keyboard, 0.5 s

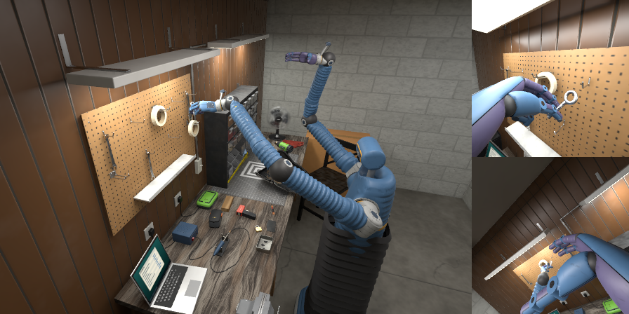R 356 217 1646, -63 5 -78, -78 -11 62, 116, tips 15 -27 139, 23 111 142, 6 111 142, -11 112 137. L -237 499 1522, -69 55 48, 71 37 60, 4, tips 14 -34 144, 23 -53 142, 6 -53 143, -9 -36 58. Camera 1331, 0 46 89, 100 -1 0

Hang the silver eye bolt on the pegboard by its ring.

L> a14 r24 w15 e1 j1 x4 middle -1 1 0
